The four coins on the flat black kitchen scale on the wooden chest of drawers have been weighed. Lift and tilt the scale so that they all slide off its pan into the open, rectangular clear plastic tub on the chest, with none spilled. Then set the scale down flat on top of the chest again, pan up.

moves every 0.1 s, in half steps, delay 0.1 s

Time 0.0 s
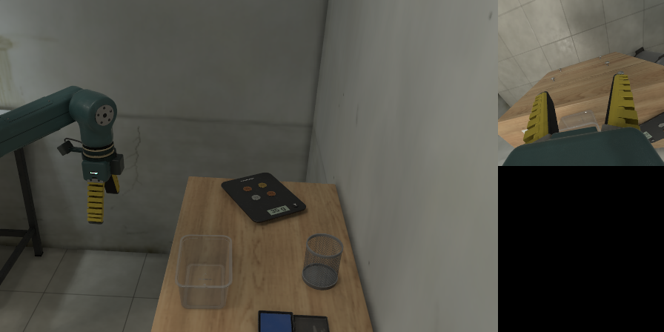C529 R426658477500600500506500600092e368601430

hold
B503500500
B512500500
B524501500
B535502500
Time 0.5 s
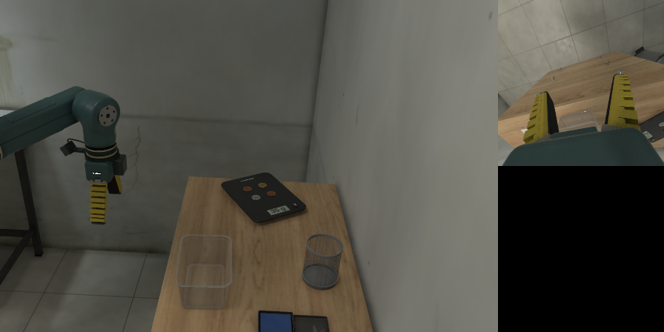C529 R429659477500600500506500600092e370601430

B545501501
B554501501
B560502501
B564502501
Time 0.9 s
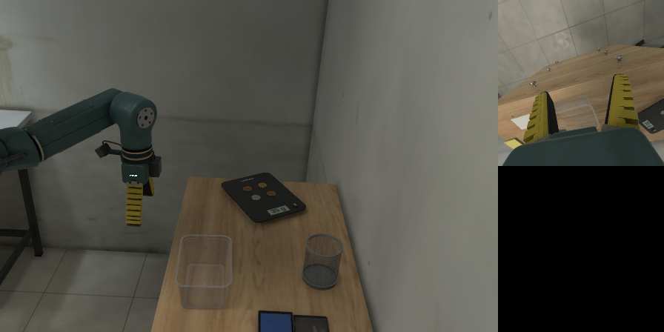C529 R453658477500600500505500600092e395601429

B565502501
B564502500
B561502500
B557502501
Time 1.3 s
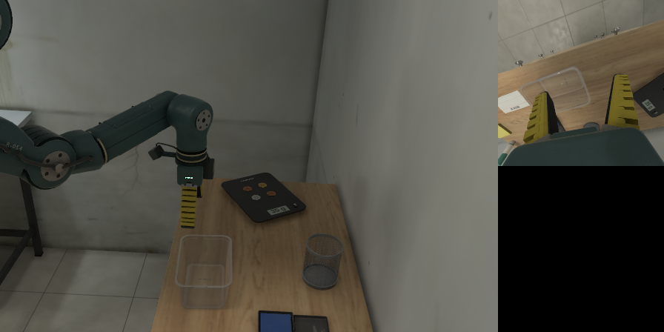C529 R478658476500600500505500600092e417601429

B550501501
B541501500
B530501500
B519500500
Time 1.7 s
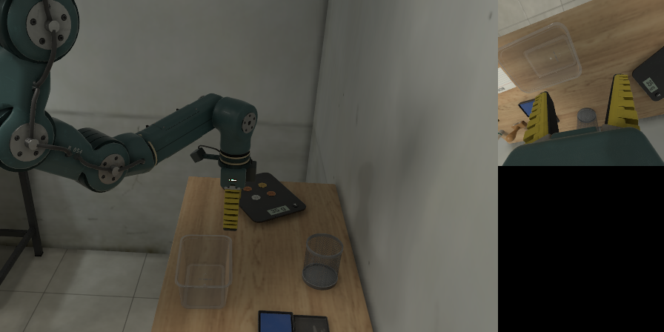C529 R500658476500600500505500600092e442601428

hold
hold
hold
hold
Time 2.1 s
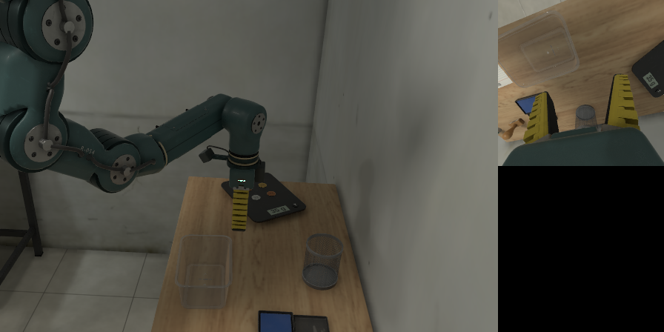C529 R501659475500600500505500600092e444601428

hold
R506492513503498497497
R513480527506494496488
R522464547510488491500
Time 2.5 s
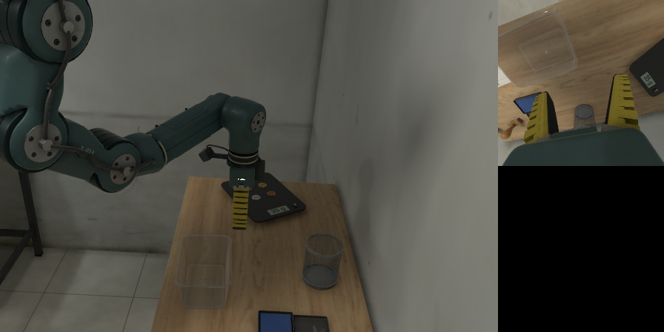C529 R502657477501600502504498600092e444601428

R530452566513484488478
R535444576517482485500
R537440581517482483469
R537440581517482483500
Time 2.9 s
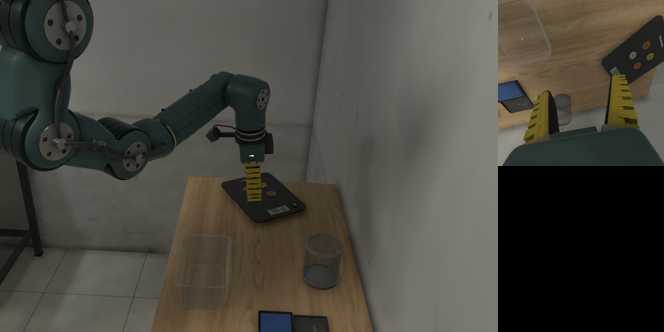C529 R510645494511598514489487599077e448597436

R538440584517480483474
R538440584517480483500
R536440583519480484489
R537440581519480484500
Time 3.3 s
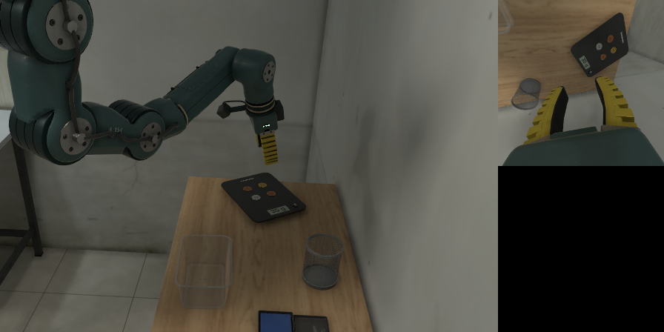C529 R517634510519594527475478594050e452594443

R537440581519482484486
R537440581519482484500
R537438581517480483486
R539438582517480483500
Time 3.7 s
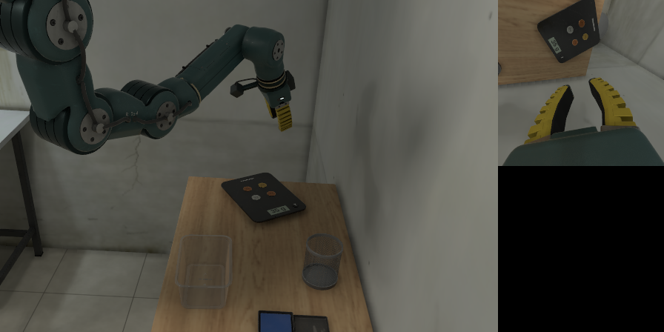C529 R525621527525587542459470586030e457587451

R538438584519482484486
R537440581519482484500
R535440580519480484491
R537442577517482485500
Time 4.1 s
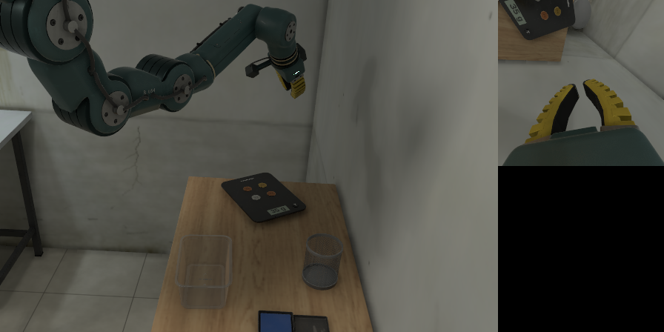C529 R533607546527578557443465574011e464578460

R532446571517484485493
R524460554513488488500
R515476532509492493500
R509490514
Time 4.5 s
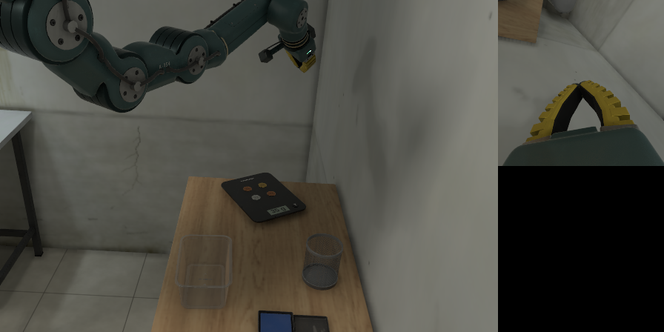C529 R539597559527569567432464564000e469567468

R503498503
hold
hold
hold
R500506500
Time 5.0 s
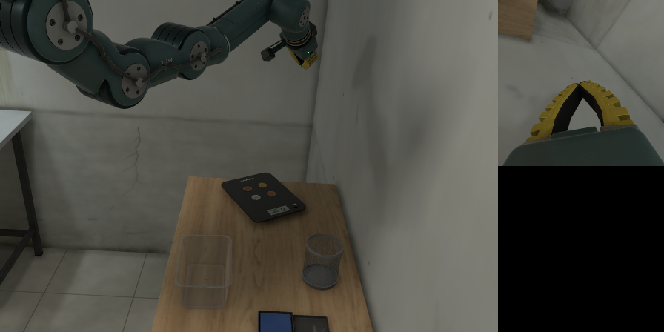C529 R540596560527568568431464563000e470566469

R500514500e500510500
R500522500e500522500
R500530500e500532500
R500538500e500536500
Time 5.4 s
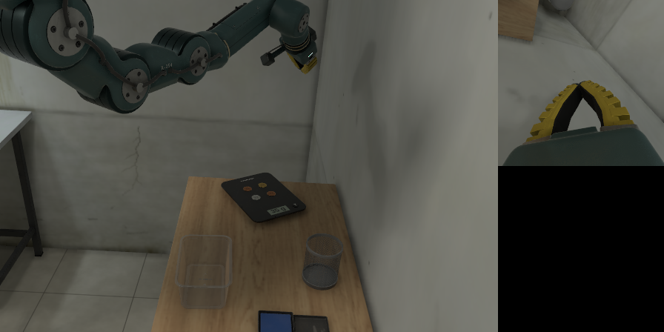C529 R540600560527568568431464563000e470568469

R500544500e500538500
R500546500e500538500
R500538500e500536500
R500532500e500534500
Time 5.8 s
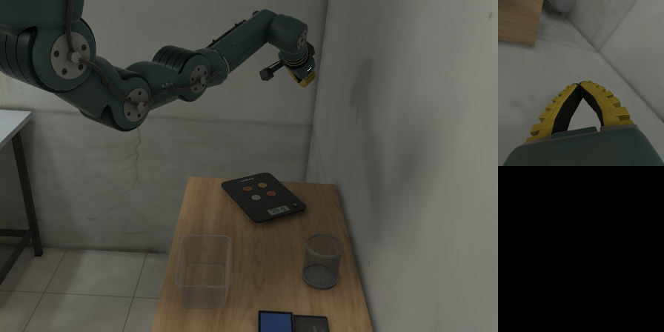C529 R540609560527568568431464563000e470576469

R500532500e500534500
R500534500e500534500
R500534500e500534500
R500530500e500532500
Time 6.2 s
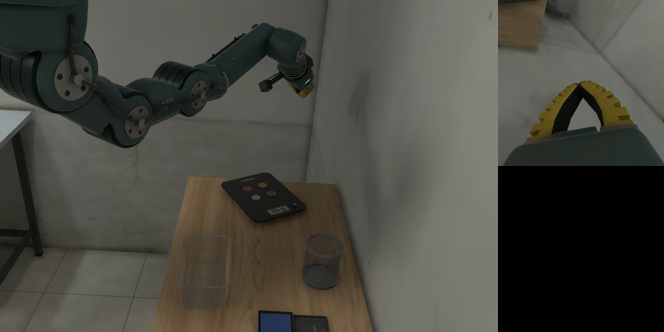C529 R540617560527568568431464563000e470584469

R500530500e500530500
R500528500e500530500
R500532500e500532500
R500532500e500532500
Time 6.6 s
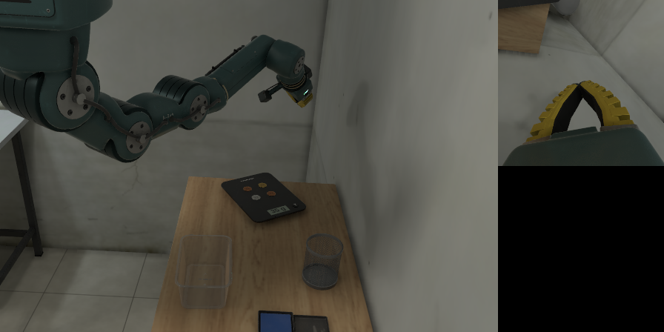C529 R540623560527568568431464563000e470591469

R501532498e502532501
R500530500e502532501
R500534500e502534501
R500532500e502534501
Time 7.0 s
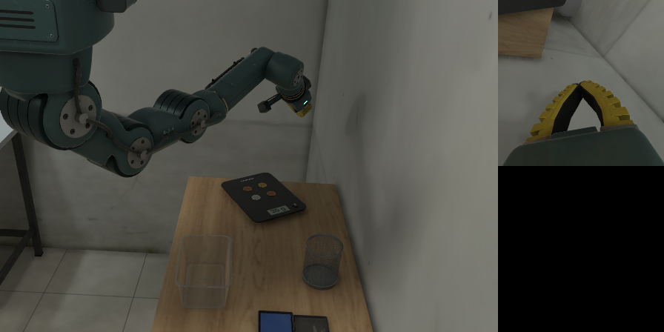C529 R540631560527568568431464563000e470600469

R500534500e500534500
R500532500e500532500
R500532500e500530500
R500530500e502530501
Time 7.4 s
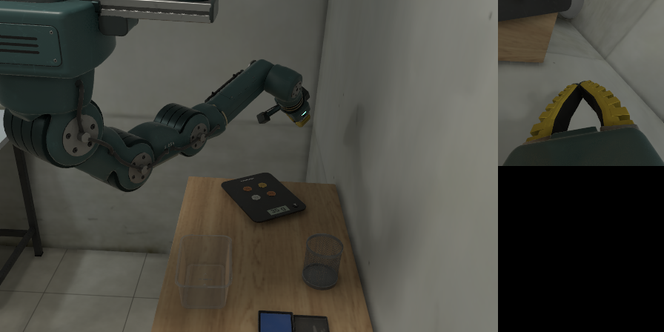C529 R540638560527568568431464563000e470605469

R500532500e502532501
R500530500e502532501
R500532500e502532501
R500532500e500532500
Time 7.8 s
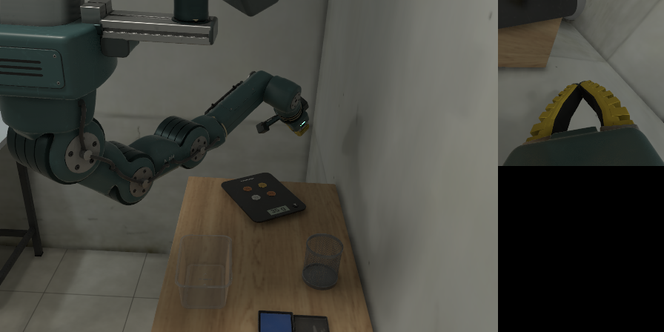C529 R540644560527568568431464563000e470612469

R500530500e500530500
R500528500e502528501
R500528500e502528501
R500530500e500528500
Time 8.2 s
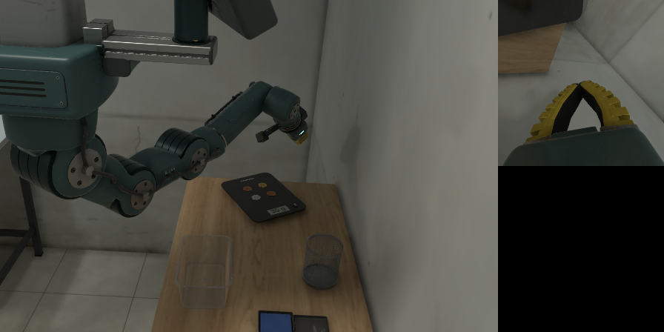C529 R540651560527568568431464563000e470619469

R500528500e500528500
R500526500e502528501
R500526500e502528501
R500528500e500528500
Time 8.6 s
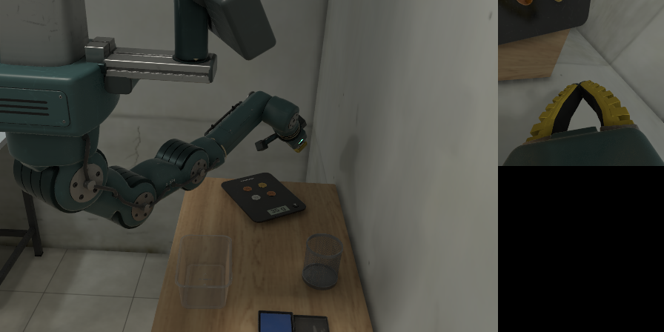C529 R540657560527568568431464563000e470625469

R500526500e500526500
R500526500e500526500
R500522500e502524501
R500514500e502520501
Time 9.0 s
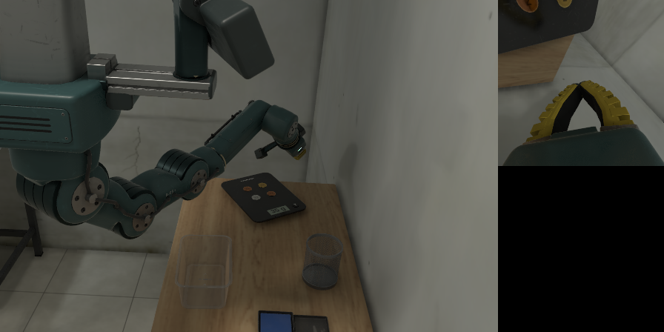C529 R540663560527568568431464563000e470631469

Re502510501
hold
hold
hold
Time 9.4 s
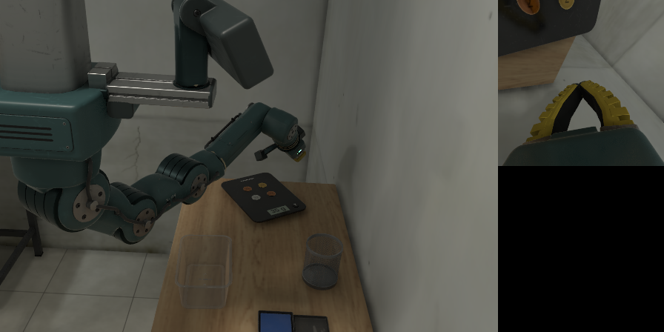C529 R540664560527568568431464563000e470633469

R500516500
R503532499
R504554500
R506566500
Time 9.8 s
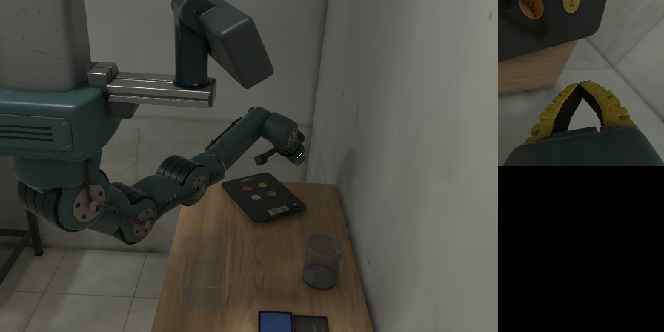C529 R540670560527568568431464563000e470635469

R506572500
R504568500
R500560500
R496546499
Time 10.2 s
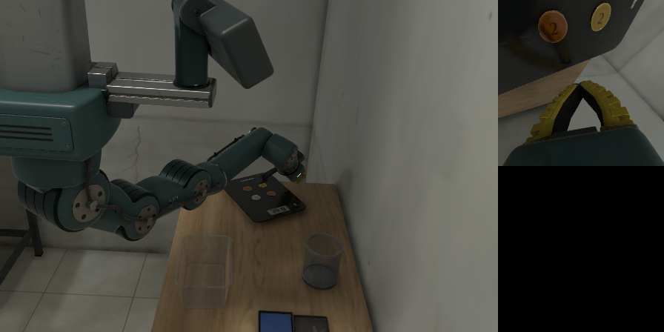C529 R541683561527568568431464563000e471637469

R488532493498500499500
R482518485496504499500
R480508475493512495500
R480502469490520494500
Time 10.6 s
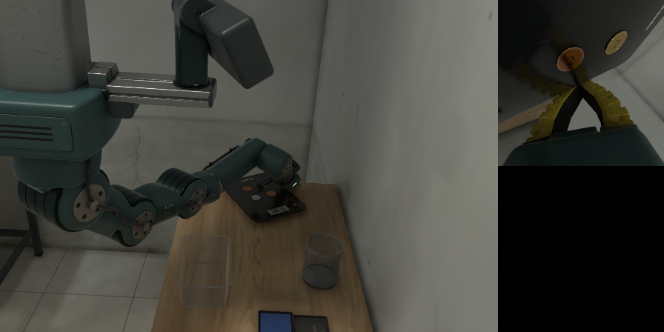C529 R539689558529568567432466565000e469641468

R474504462487526495500
R472506461485528494500
R470506460483528493500
R468508462483528495500
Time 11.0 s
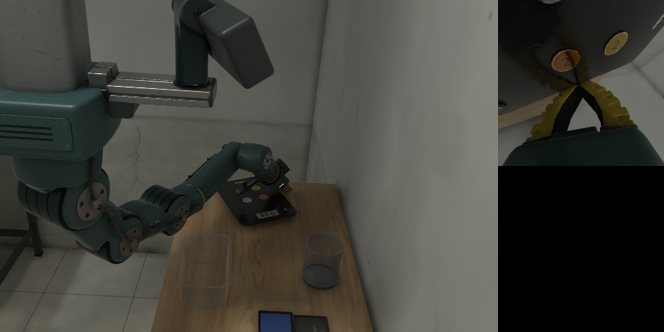C529 R534688551544572553444475579000e461650464

R465510463483528495500
R463510462481528495500
R461512463480528496500
R459512462480528496510
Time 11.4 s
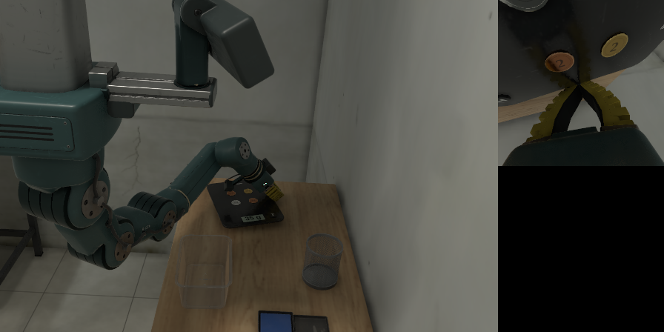C529 R528688543557575534461488591000e454653463

R455512461482528497508
R450512459484528498524
R445512459489524500500
R441512460493522502529
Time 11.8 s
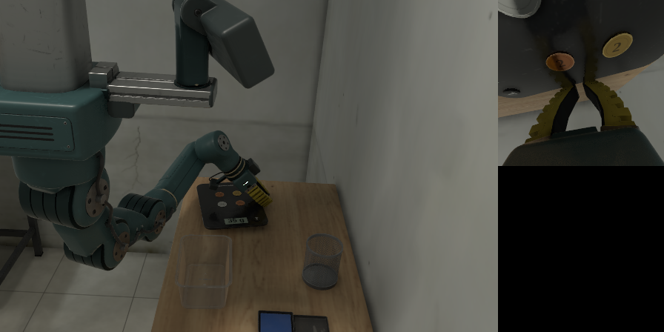C529 R519688536564576514480498598018e448655463

R439512459495520502500
R437512463497518503521
R440510468497518503500
R446510473497514503506
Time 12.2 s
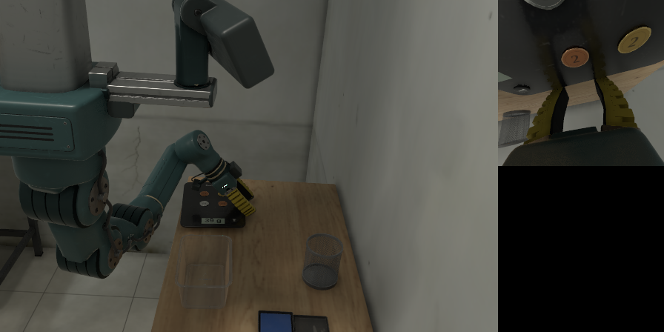C529 R507688528565576505495498600055e443659459

R458510481497510503500
R469506486497506501513
R475498492
R475484497497502501526
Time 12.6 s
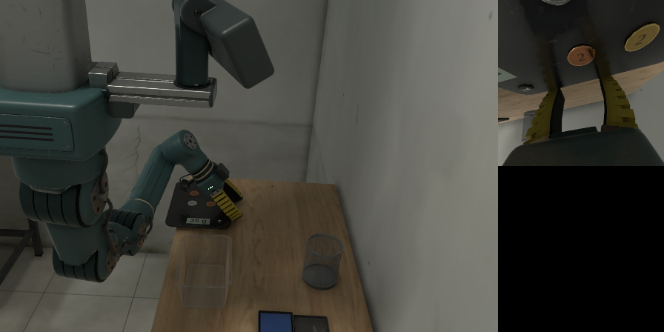C529 R500688525565576500501499600069e439660457

R474464501
R473450502499500502514
R474450501
R480454501
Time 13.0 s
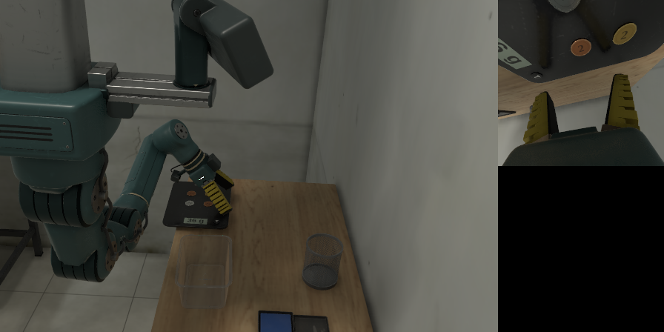C529 R494680525564577499502500600092e437659458

R489472500
hold
R500500500
hold
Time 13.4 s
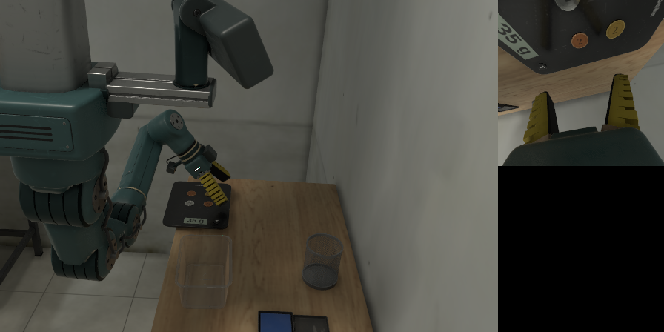C529 R492675525564577499502500600092e436657459

hold
hold
B496500500
B486500500
B471499500
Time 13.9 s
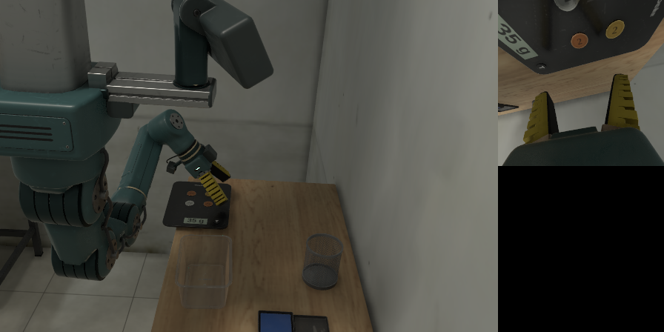C529 R492675525564577499502500600092e436657460

B457499500
B448499500
B443498500
B442498500
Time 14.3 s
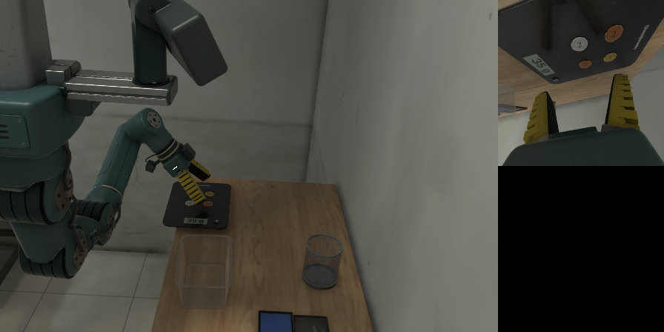C529 R472675526564577499502500600092e413657460

B446499500
B454499500
B466499500
B480500500
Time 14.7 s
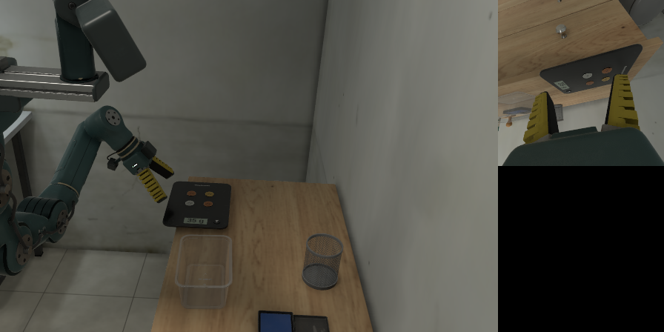C529 R451675526564577499502500600092e396657461

hold
hold
hold
hold
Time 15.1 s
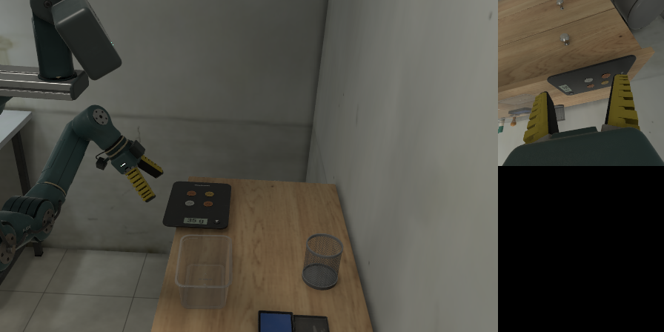C529 R446675526564577499502500600092e391657461

hold
hold
R500502500494498498500
R500502500489496496500
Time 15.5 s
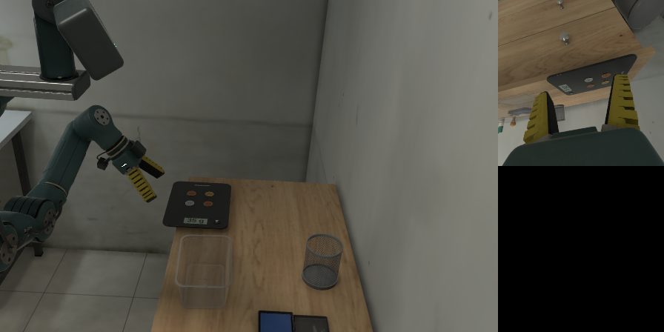C529 R447675526564577499502500600092e391657461

R500504500481492493500
R501506498477488489500
R503506499473486487500
R503508499469486486500
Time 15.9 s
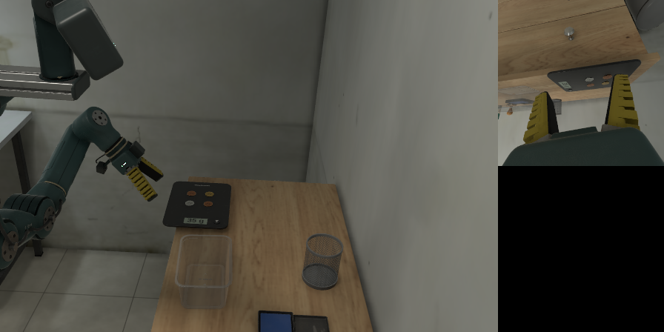C529 R447676526568573493497513599092e390656462

R500506500469486486500
R501506498469486486500
R503504499469486486500
R503504499469484486500
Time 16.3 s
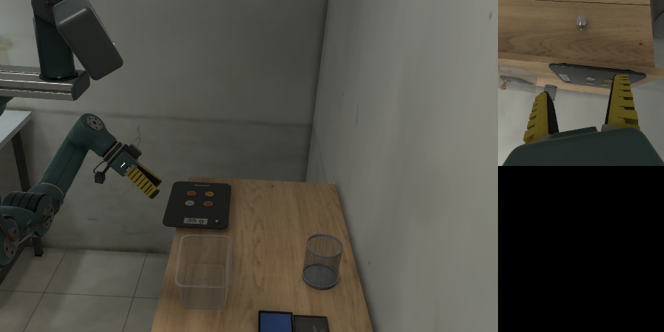C529 R447677526577563485489536593092e389656464

R500500500469484486500
R501500498469486486500
R502498501469486486500
R503498499468486488500
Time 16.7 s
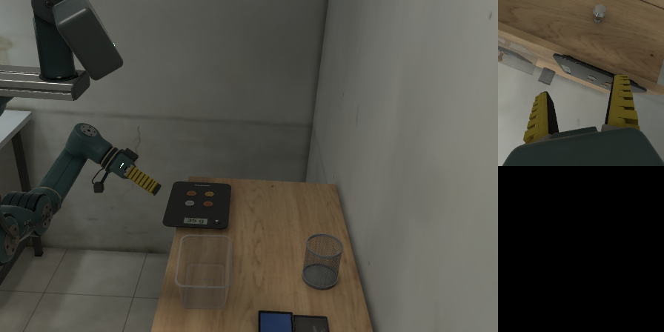C529 R447677526585550481484558580092e388656465

R501500498469486486500
R503500499471486486500
R502500501469486486500
R502498501469486486500
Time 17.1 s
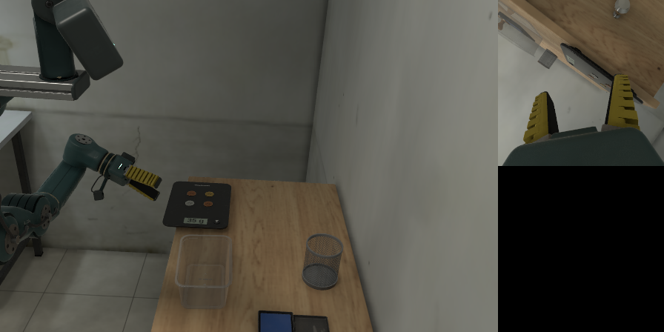C529 R448677526591536480483577562092e387658464

R500504500469484486500
R500512500469484486500
R501522498469486486500
R502530501469486486500
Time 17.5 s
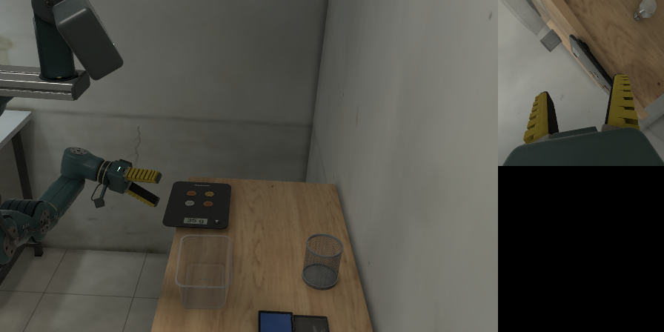C529 R448678526596522484486591540092e387660462

R502536501469486486500
R500538500469486486500
R499534502471486486500
R500532500474486490500
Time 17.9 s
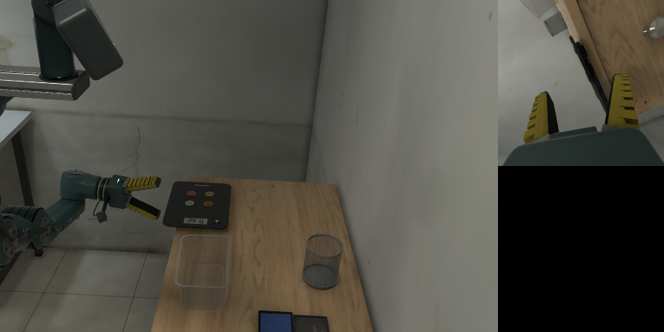C529 R448686526599506491495599514092e387664460

R500526500480490492500
R500516500487494495500
R501506503494496498500
R502502501498498499500
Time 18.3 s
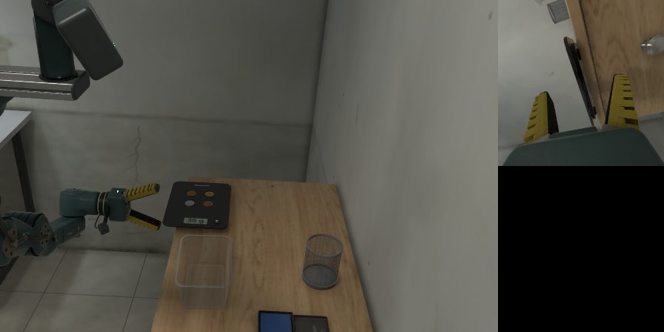C529 R448691526600501497499600501092e387665459

hold
hold
hold
hold
R502500512500500500495
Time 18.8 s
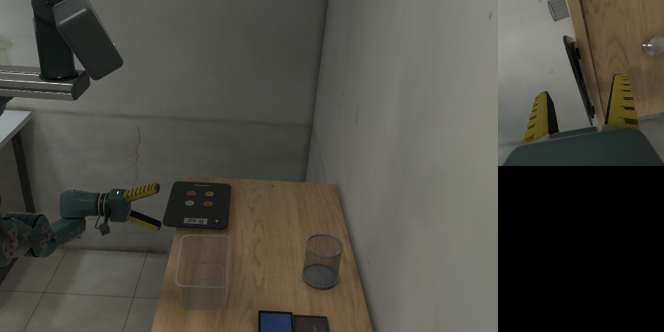C529 R448691526600500498500600500092e387665459

R508500524500500500478
R516498530
R525498525500500500468
R532500512e516494515
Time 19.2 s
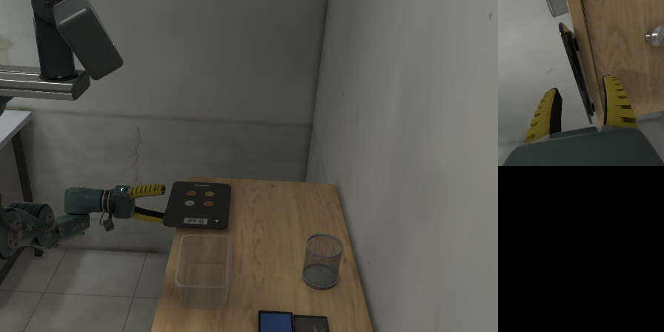C529 R451691531600500498500600500064e389661466

R535500505500498500475
R530502499
R522500500
R510500502
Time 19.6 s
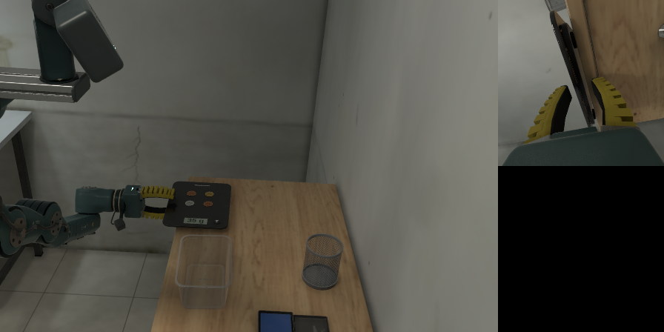C529 R458691532600500498500600500040e392662466

hold
hold
R501500498500500500460
hold
R500500500
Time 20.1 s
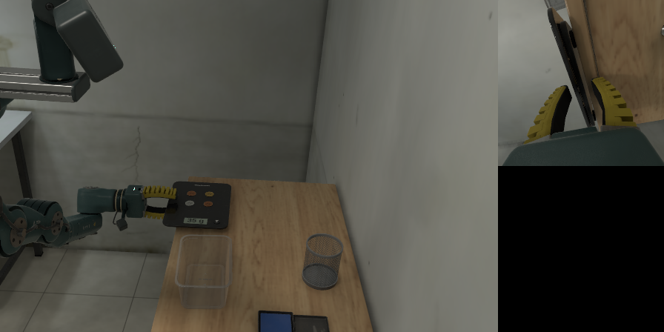C529 R458691532600500499500600500038e392662466

hold
hold
hold
hold
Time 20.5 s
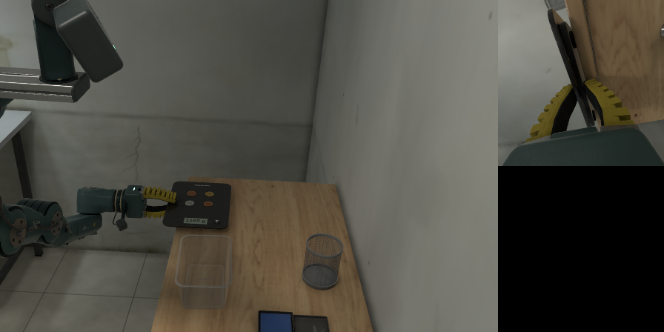C529 R458691532600500499500600500011e392662466

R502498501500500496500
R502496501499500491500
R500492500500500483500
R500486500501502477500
